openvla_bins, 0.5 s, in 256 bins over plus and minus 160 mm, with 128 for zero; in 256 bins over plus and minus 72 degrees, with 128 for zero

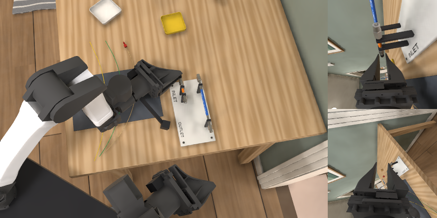R 96 177 723, 65 -45 61, -48 37 79, 30. L 40 -96 935, 74 -60 30, -9 35 93, 17. Camera 912, -1 -33 -94

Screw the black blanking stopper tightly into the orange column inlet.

128 128 128 128 128 128 102 130 127 126 120 85 143 58
